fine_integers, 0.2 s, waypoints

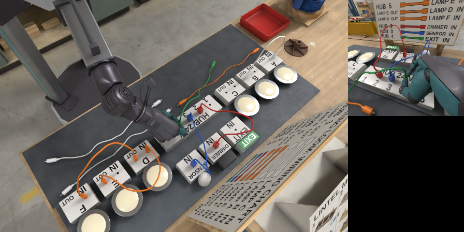R 728 -260 64, 19 61 -77, 93 -37 -6, 0, tips 19 36 104, 19 59 104, 7 33 70, -8 29 66, -17 29 61. Base. Camera 880 -593 769, -23 43 -87, 88 48 1
72828,-26011,6441,-21803,-14407,-7243,0,1869,3629,10364,1884,5874,10354,686,3261,6993,-781,2869,6610,-1725,2908,6110,0,0,0

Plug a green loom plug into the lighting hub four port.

72747,-26025,5639,-21761,-14371,-7282,96,1884,4036,9983,1990,5227,9982,684,3275,7005,-861,2888,6281,-1503,2971,6345,-14,-48,-1
